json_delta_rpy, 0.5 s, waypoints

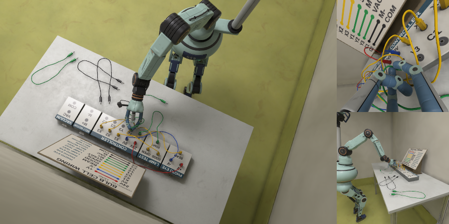R 574 -319 98, 87 -8 -49, -49 6 -87, 14, tips 0 28 99, 8 4 147, -8 2 146. Base. Camera 933 -253 1531, -31 8 -95, -9 99 11

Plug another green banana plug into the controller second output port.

{"arm": {"position": {"x": 0.1, "y": 0.7, "z": 1.9}, "rotation": {"roll": 0.2, "pitch": -0.3, "yaw": 0.0}, "grip": 0.15, "thumb": {"thumb_x": 0.0, "thumb_y": -0.1, "thumb_z": 0.1}, "index": {"index_x": 5.7, "index_y": 3.1, "index_z": -0.5}, "middle": {"middle_x": -5.4, "middle_y": 2.3, "middle_z": -0.9}}, "base": {"forward": 0.6, "left": -0.2, "turn_left": 0.0}}
